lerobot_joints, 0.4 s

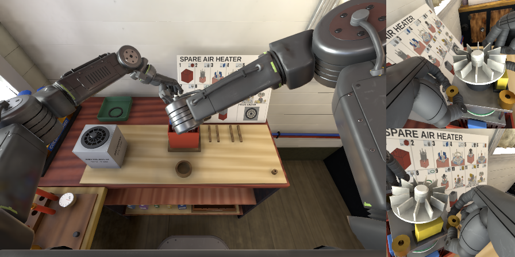R joints 108 8 -122 111 57 -82 170, 510 7 1006, 35 30 -89, 65 -76 0, 3, tips 8 29 88, 16 51 93, 6 38 53, -9 35 48, -18 35 43. L joints 76 31 -78 67 116 -64 -22, 576 70 1005, -39 -26 -89, -54 84 -1, 4, tips 21 -27 92, 15 -51 91, 6 -37 53, -8 -35 47, -18 -35 43. Torso joints 770. Base. Head 0 53. Camera 131 3 1432, 60 0 -80, 0 -100 0
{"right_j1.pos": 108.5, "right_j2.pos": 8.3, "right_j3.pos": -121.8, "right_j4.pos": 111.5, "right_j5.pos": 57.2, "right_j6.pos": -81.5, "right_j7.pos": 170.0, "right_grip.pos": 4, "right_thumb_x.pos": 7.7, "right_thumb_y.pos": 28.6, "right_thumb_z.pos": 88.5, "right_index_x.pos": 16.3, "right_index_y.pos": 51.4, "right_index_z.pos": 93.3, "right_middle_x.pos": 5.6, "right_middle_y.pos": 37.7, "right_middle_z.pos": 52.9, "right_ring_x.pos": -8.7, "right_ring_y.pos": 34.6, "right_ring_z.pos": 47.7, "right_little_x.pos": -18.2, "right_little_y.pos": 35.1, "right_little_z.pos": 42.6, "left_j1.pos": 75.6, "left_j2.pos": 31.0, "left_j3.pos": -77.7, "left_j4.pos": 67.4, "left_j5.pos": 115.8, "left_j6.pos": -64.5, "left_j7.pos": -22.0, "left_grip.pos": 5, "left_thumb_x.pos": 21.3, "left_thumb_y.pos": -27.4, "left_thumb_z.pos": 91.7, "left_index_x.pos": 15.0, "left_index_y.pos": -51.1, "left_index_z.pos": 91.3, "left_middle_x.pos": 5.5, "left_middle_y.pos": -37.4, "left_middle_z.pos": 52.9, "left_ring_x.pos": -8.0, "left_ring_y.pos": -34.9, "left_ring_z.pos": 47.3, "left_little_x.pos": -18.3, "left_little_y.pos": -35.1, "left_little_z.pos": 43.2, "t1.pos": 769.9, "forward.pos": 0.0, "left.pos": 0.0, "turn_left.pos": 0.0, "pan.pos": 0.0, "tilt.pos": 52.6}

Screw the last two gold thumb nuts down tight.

{"right_j1.pos": 108.7, "right_j2.pos": 9.1, "right_j3.pos": -122.3, "right_j4.pos": 112.1, "right_j5.pos": 56.0, "right_j6.pos": -80.2, "right_j7.pos": 168.7, "right_grip.pos": 9, "right_thumb_x.pos": 7.0, "right_thumb_y.pos": 25.5, "right_thumb_z.pos": 88.8, "right_index_x.pos": 16.1, "right_index_y.pos": 54.2, "right_index_z.pos": 93.4, "right_middle_x.pos": 5.6, "right_middle_y.pos": 37.2, "right_middle_z.pos": 53.5, "right_ring_x.pos": -8.7, "right_ring_y.pos": 33.8, "right_ring_z.pos": 47.5, "right_little_x.pos": -17.8, "right_little_y.pos": 34.8, "right_little_z.pos": 42.7, "left_j1.pos": 75.5, "left_j2.pos": 32.0, "left_j3.pos": -77.9, "left_j4.pos": 69.0, "left_j5.pos": 115.2, "left_j6.pos": -63.1, "left_j7.pos": -19.1, "left_grip.pos": 9, "left_thumb_x.pos": 21.7, "left_thumb_y.pos": -24.4, "left_thumb_z.pos": 91.2, "left_index_x.pos": 14.9, "left_index_y.pos": -53.2, "left_index_z.pos": 90.8, "left_middle_x.pos": 5.5, "left_middle_y.pos": -36.9, "left_middle_z.pos": 53.2, "left_ring_x.pos": -7.8, "left_ring_y.pos": -34.4, "left_ring_z.pos": 47.0, "left_little_x.pos": -18.0, "left_little_y.pos": -34.8, "left_little_z.pos": 43.5, "t1.pos": 769.9, "forward.pos": -0.1, "left.pos": -0.1, "turn_left.pos": 0.0, "pan.pos": 0.0, "tilt.pos": 52.6}
